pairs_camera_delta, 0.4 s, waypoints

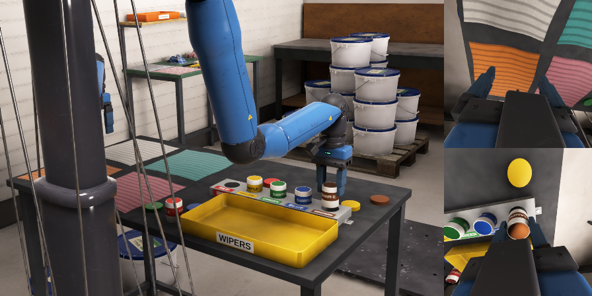R 292 109 1484, 3 96 29, 81 15 -57, 45. L -426 -71 1916, 3 95 30, 80 16 -58, 94. Base. Camera 1485, -3 -95 -30

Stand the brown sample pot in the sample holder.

R: position x=+0 y=+9 z=+3 rotation rx=+0.2 ry=+0.4 rz=+0.0 grip=-10 | L: position x=+0 y=+0 z=+0 | base forward=+0 left=+0 turn_left=+0.0
